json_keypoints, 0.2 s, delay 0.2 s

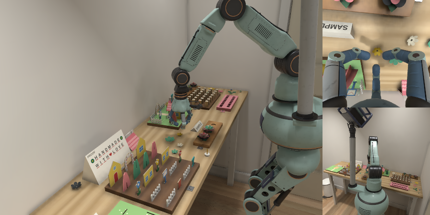R 418 250 52, 0 0 -100, 44 90 0, 30, tips 0 -23 133, 20 11 133, -20 11 133. Base. Camera -3 1241 616, 43 -81 -39, -89 -45 -5
{"arm": {"points": [417.6, 249.2, 171.9, 406.7, 227.2, 51.8, 428.4, 272.0, 52.0], "thumb": [0.0, -23.0, 132.6], "index": [20.2, 11.4, 132.7], "middle": [-19.6, 11.1, 132.7]}, "base": [0.0, 0.0, 0.000]}

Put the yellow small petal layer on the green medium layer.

{"arm": {"points": [424.1, 252.6, 169.9, 414.0, 230.8, 49.7, 435.6, 275.8, 50.1], "thumb": [0.0, -22.5, 132.3], "index": [20.2, 11.4, 132.8], "middle": [-19.7, 11.2, 132.9]}, "base": [0.0, 0.2, 0.000]}
